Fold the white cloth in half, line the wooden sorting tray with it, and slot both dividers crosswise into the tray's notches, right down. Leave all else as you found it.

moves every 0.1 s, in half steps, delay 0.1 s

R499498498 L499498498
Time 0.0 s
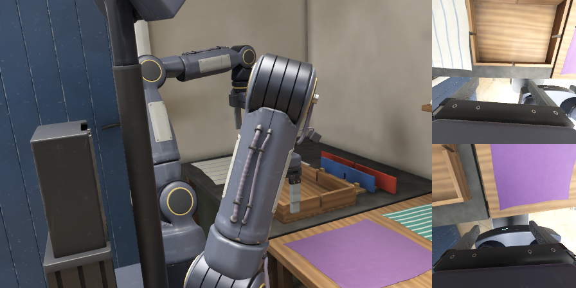C515 R533603474500600500533500406110e523523399 L517577556500600500533500406110e451523514

R499496498 L499494498
R499488498e500488500 L497486497e500488500
R497474497e500474500 L499474496e499474498
R497464497e500462500 L499464496e500462500
R499456498e500458500 L499456498e500458500
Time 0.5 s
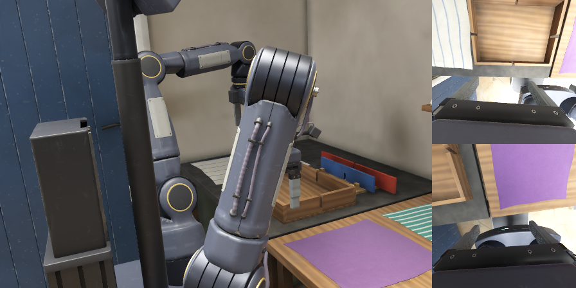C515 R533598474500600500533500406110e523518399 L517572556500600499533500406110e451519514

R499448498e499456498 L499446498e500458500
R499448498e497458497 L499446498e500458500
R499452496e499458498 L499452496e500458500
R499458496e502460499 L497460497e500460500
R499456498e502458499 L497456497e500458500
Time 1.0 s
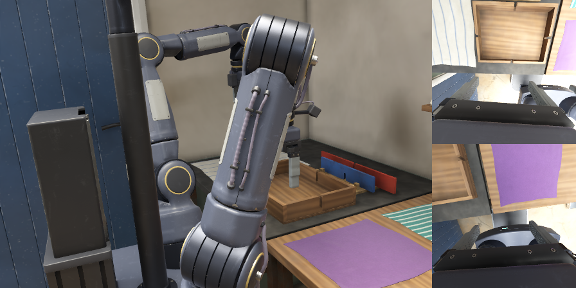C515 R533585474500600500533500406110e523507399 L517559556500600499533500406110e451507515

R499456498e500458500 L499456498e500458500
R497460497e500458500 L499458498e500458500
R497460497e500458500 L497458497e500458500
R499458498e500458500 L497456497e500458500
R499456498e500458500 L499456496e500458500
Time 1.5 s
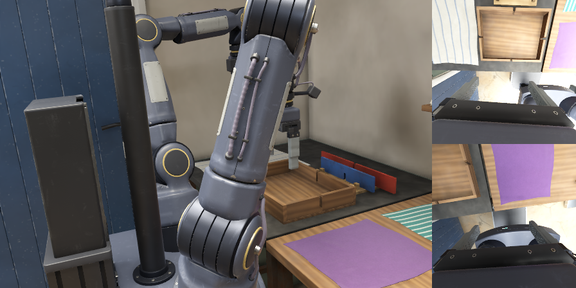C515 R533573474500600500533500406110e523495399 L517548556500600499533500406110e451496514

R499458498e500460500 L500458497e500460500
R500458497e500458500 L499458498e500460500
R499460496e500458500 L497458497e500460500
R497460497e500458500 L497458497e499458498
R497460497e500458500 L497460497e499458498
